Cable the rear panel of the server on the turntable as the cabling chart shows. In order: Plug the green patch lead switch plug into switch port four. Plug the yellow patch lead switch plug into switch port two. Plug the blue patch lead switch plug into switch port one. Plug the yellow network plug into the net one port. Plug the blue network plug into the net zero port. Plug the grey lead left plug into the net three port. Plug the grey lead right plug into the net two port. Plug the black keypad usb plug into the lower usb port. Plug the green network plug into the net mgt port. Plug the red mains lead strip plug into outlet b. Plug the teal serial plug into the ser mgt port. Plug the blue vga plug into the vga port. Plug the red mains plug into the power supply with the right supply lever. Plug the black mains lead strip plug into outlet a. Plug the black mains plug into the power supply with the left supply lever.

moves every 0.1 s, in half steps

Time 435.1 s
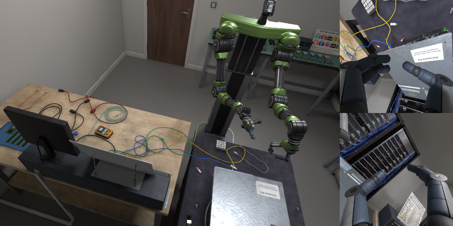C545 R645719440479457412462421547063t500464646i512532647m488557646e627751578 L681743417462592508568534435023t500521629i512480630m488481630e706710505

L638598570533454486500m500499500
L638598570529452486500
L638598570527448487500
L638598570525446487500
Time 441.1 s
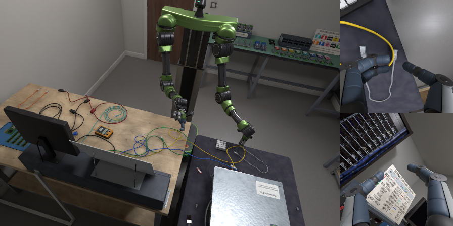C545 R534718449479458412462421547063t500464646i512532647m488557646e515751587 L679816494503600504567495574024t500521629i512480630m488480630e630749557

hold
hold
hold
L509506511500502500500
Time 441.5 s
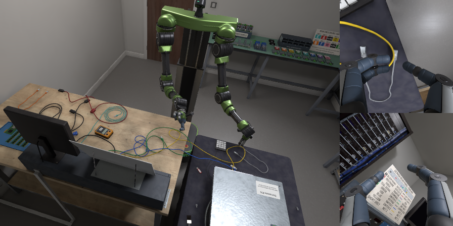C545 R534718449479458412462420547063t500464646i512532647m488557647e515751587 L679816494503600504567495574024t500521629i512480630m488480630e630749557

L518514518500506500500
L527522525500508500500
L529526525500508500500
L523532519
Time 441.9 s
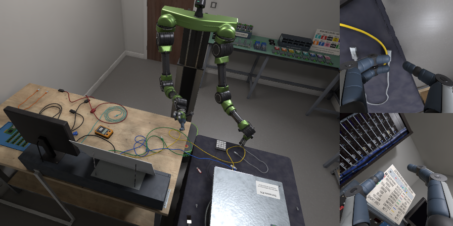C545 R534718449479458412462421547063t500464646i512532647m488557646e515751587 L683820497503600504570495572024t500521629i512480630m488480630e631749558

L512538513
L505542507
L498540502
L489528493
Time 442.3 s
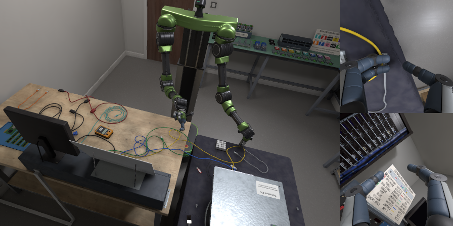C545 R534718449479458412462420547063t500464646i512532647m488557646e515751587 L684827498503600504570495571024t500521629i512480630m488480630e632749558

L480516482
L473504473
L468502472
L466500470m500499501
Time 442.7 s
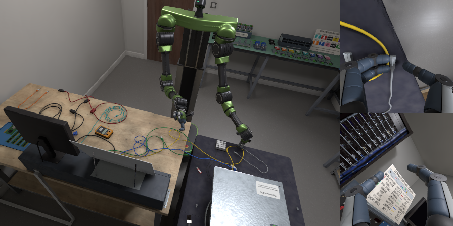C545 R534718449479458412462421547063t500464646i512532647m488557646e515751587 L680828494504600504570495571024t500521629i512480630m488480630e631747555

L469498474
L482496484
L496496500
L508496513
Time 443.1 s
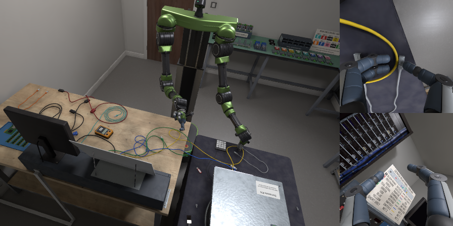C545 R534718449479458412462421547063t500464646i512532647m488557646e515751587 L678828491504600504570495571024t500521629i512480630m488480631e631746552

L512496517
L510498515
L507498509
hold
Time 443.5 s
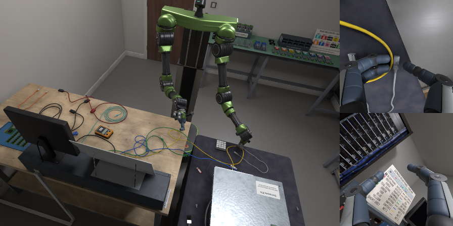C545 R534718449479458412462421547063t500464646i512532647m488557646e515751587 L679828493503600504570495571024t500521629i512480630m488480631e631747554

hold
hold
L493494521
L485494542
L479492559
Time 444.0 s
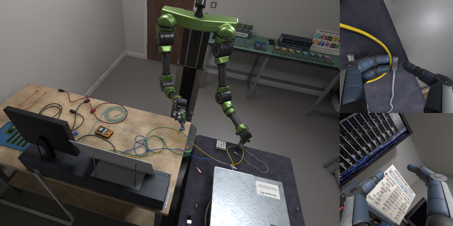C545 R534718449479458412462420547063t500464646i512532647m488557646e515751587 L679828494504600504570495571024t500521629i512480630m488480631e630748556

L478494563
L484500546
L489508528
L495514511
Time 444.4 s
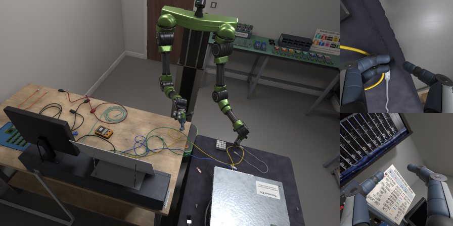C545 R534718449479458412462421547063t500464646i512532647m488557647e515751587 L676828503504600504570495571024t500521629i512480630m488480631e627752565

L496516502
L491512493
L484504484
R497498504 L477500477
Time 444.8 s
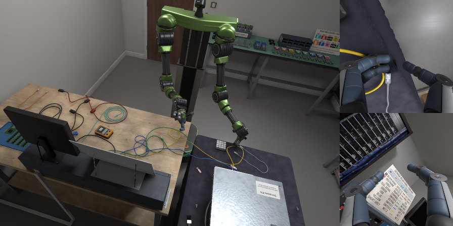C545 R534718449479458412462420547063t500464646i512532647m488557646e515751587 L675830502504600504570495571024t500521629i512480630m488480631e627752564

L474498471
L472498469
L476496471
L493486479
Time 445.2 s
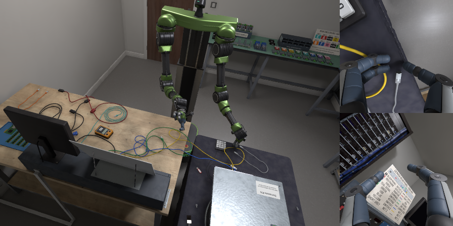C545 R534718449479458412462421547063t500464646i512532647m488557646e515751587 L671830497504600504570495571024t500521629i512480630m488480630e626751560

L515478488
L529480492
L537486491
L539494489
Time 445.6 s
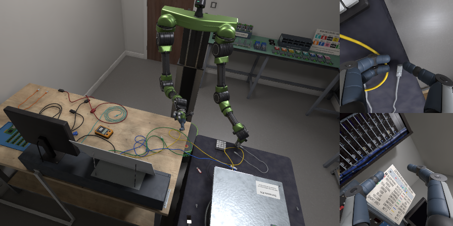C545 R534718449479458412462421547063t500464646i512532647m488557647e515751587 L674828495504600504570495571024t500521629i512480630m488480631e628749557

L537498487
L525500493
L514498496
hold
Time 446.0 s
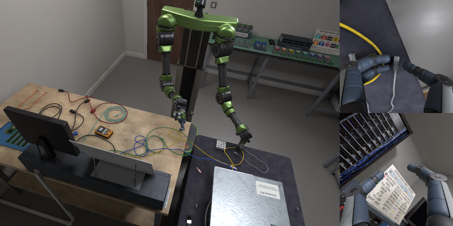C545 R534719449479458412462420547063t500464646i512532647m488557646e515751587 L679828493503600504570495571024t500521629i512480630m488480631e631747554

hold
hold
L506500501
L510502503498500498500
L510508503
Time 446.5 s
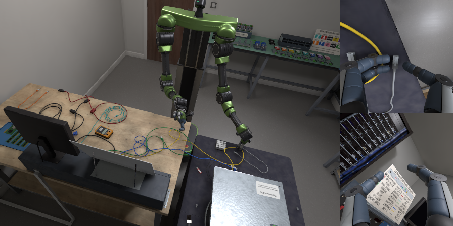C545 R534718449479458412462421547063t500464646i512532647m488557647e515751587 L680828493504600504570495571024t500521629i512480630m488480631e631747554

L506514503
L500514500
L496512499500500500500
hold
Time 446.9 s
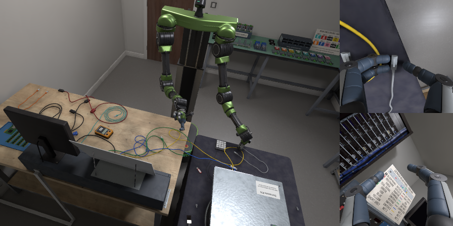C545 R534718449479458412462421547063t500464646i512532647m488557646e515751587 L681830493504600503570495571024t500521629i512480630m488480630e632746553

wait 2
Li500499501
hold
Li500499502
Lt500496500i500503501m500503501
Lt500495500i500504501m500504501
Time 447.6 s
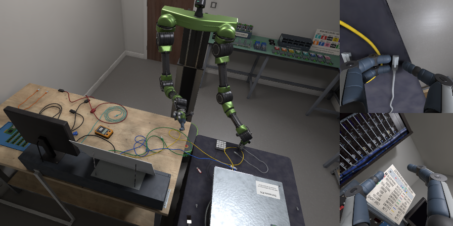C545 R534718449479458412462421547063t500464646i512532647m488557647e515751587 L681830493504600503570495571020t500519629i512482630m488482630e632746553

L498502502t500495500i500505500m500504500
Lt500495500i500505500m500505500
Lt500495500i500505500m500505500
Lt500495500i500505500m500505500
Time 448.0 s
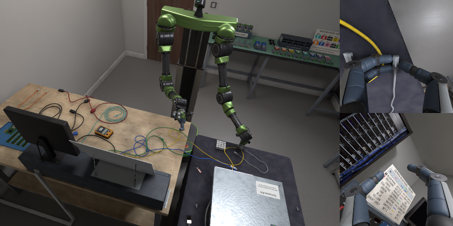C545 R533718449479458412462421547063t500464646i512532647m488557646e515751587 L680830492504600503570495571011t500513629i512485631m488485631e632746552

Lt500495500i500501499m500506499
Lt500498498i500503498m500503498
Lt500493495i500508496m500507496
Lt500488492i500512495m500511494
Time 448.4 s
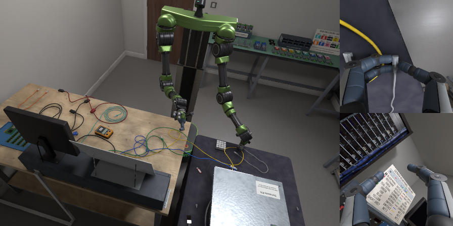C545 R534718449479458412462421547063t500464646i512532647m488557646e515751587 L680830492504600503570495571008t500510628i512485631m488486631e632746552

Lt500487492i500513494m500512494
hold
hold
L503480508t500490493
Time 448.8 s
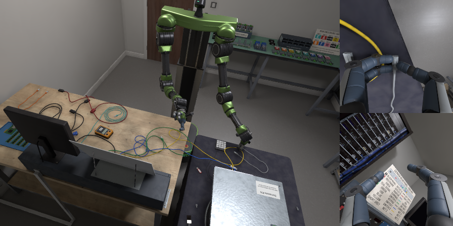C545 R534718449479458412462421547063t500464646i512532647m488557646e515751587 L680830492504600503570495571006t500509628i512486631m488486631e632746552

L503454510
L505424509498498500500
L503406506494492501500
L499412504478474503500
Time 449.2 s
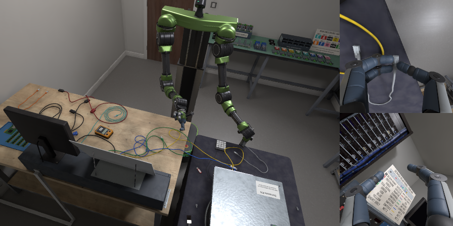C545 R534718449479458412462421547063t500464646i512532647m488557646e515751587 L681820493504600501568497573006t500509628i512487631m488486631e631748556

L492428501463456507500
L490440499449442510500
L485446496443436515500
L483444494442432519500
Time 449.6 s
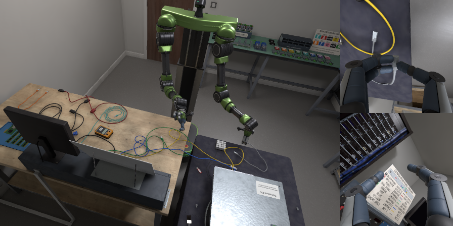C545 R534718449479458412462421547063t500464646i512532647m488557646e515751587 L680810492502597476543521588006t500509628i512487631m488486631e629752565

L479440493442432523500
L477432491443434527500
L473426491441436529500
L471418492442438535500
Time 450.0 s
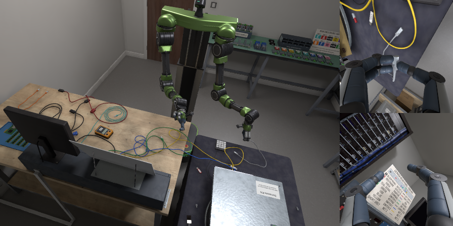C545 R534718449479458412462421547063t500464646i512532647m488557646e515751587 L676800489503585447506553585006t500509628i512487631m488486631e626755574

L469414494442438539500
L467406494443440545500
L465402492444442549500
L465396494446446553500
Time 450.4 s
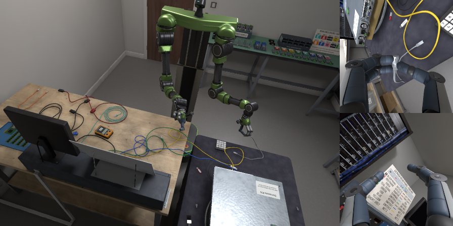C545 R534718449479458412462421547063t500464646i512532647m488557646e515751587 L671785487507566425466572561005t500509628i512487631m488486631e622757583

L465390494447448557500
L465384496449450561500
L466380500452452564500
L466376504454456570500
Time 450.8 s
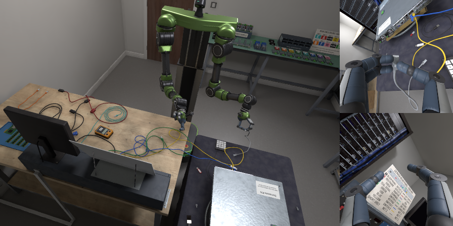C545 R534718449479458412462421547063t500464646i512532647m488557646e515751587 L667769486511549414435569531005t500509628i512487631m488486631e617758589

L467372508457458574500
L465364514461462577500
L462358521465464579500
L454352532476468580500
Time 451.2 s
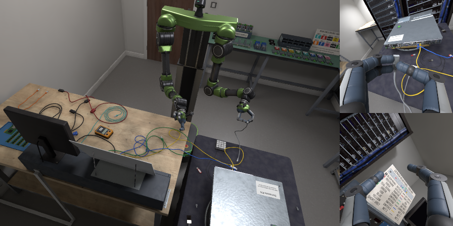C545 R534718449479458412462421547063t500464646i512532647m488557646e515751587 L661745488515534407406535497004t500509627i512488630m488487630e614758594

L447356541483472575500
L447378543491478562500
L454408538497484543500
L469444526499492524500
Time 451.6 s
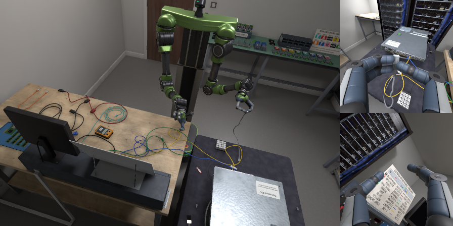C545 R534718449479458412462421547063t500464646i512532647m488557646e515751587 L653727494516535408401504485004t500509627i512488630m488487630e612758596

L484470514
hold
hold
hold
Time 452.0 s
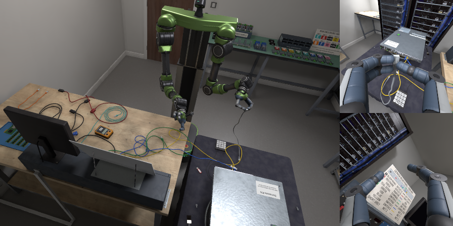C545 R534718449479458412462420547063t500464646i512532647m488557646e515751587 L652725494515535408401500484004t500509627i512488630m488487630e612758596

hold
hold
hold
hold
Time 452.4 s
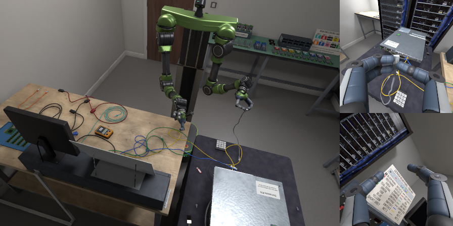C545 R534718449479458412462421547063t500464646i512532647m488557646e515751587 L652725494515535407401500484004t500509627i512488630m488487630e612758596

hold
B500502500
B501507500
B502515500
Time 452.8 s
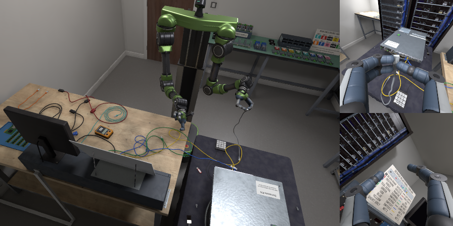C545 R535718449479458412462421547063t500464646i512532647m488557646e517751586 L653724494515535407401501484004t500509627i512488630m488487630e613758595

B503523500
B504531500
B505538500
B506545500
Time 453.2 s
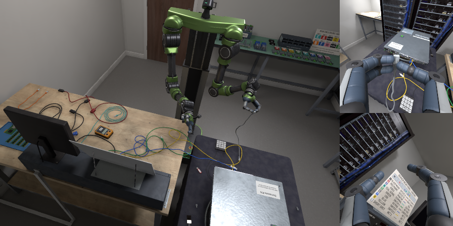C545 R548718443479458412462421547063t500464646i512532647m488557646e528751582 L667725489515535407401501484004t500509627i512488630m488487630e624758591

B506550500
B507555500
B508559500
B508562500
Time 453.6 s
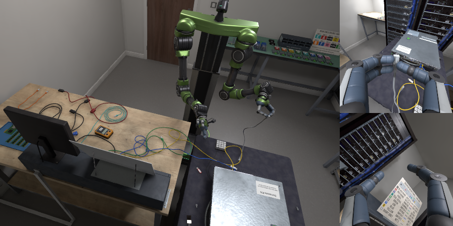C545 R571718435479458412462421547063t500464646i512532647m488557646e550751573 L690725480515535407401501484004t500509627i512488630m488487630e646758582

B508564500
B508565500
B508565500
B508564501
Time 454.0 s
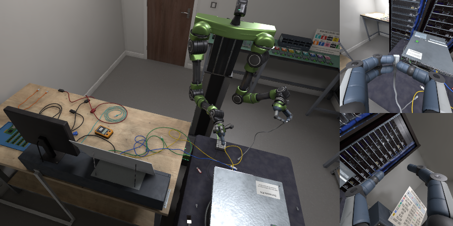C545 R598718424479458412462420547063t500464646i512532647m488557646e576751563 L717725470515535408401500484004t500509627i512488630m488487630e673758572

B508562501
B508559500
B507555500
B507550500
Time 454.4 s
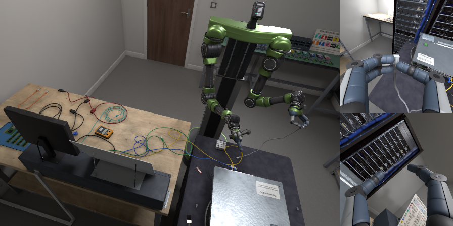C545 R622719415479458412462420547063t500464646i512532647m488557646e600751554 L740725461515535408401500484004t500509627i512488630m488487630e697758563

B506545500
B505538500
B504531500
B503523500
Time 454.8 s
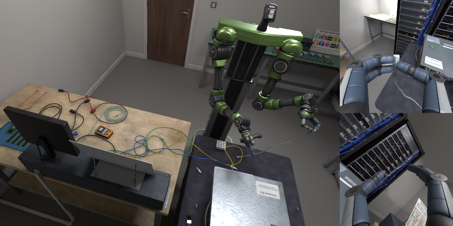C545 R635719410479458412462420547063t500464646i512532647m488557646e616751548 L754725456515535408401500484004t500509627i512488630m488487630e712758557

B502516500
B501508500
hold
hold
